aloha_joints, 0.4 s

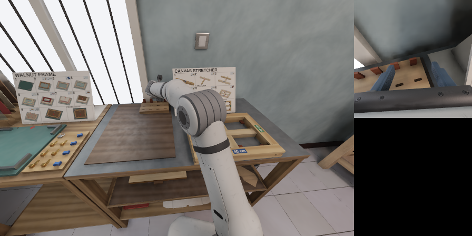R joints -39 33 75 -52 36 67, 718 393 92, 80 5 -59, 7 -100 2, 75. Torso joints 255. Base. Camera 10 166 461, 79 15 -60, 18 -98 0
[-0.674, 0.570, 1.311, -0.908, 0.628, 1.175, 0.68, 0.255, 0.000, 0.000, 0.000]

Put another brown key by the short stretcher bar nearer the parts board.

[-0.661, 0.610, 1.287, -0.941, 0.604, 1.202, 0.68, 0.255, 0.000, 0.000, 0.000]
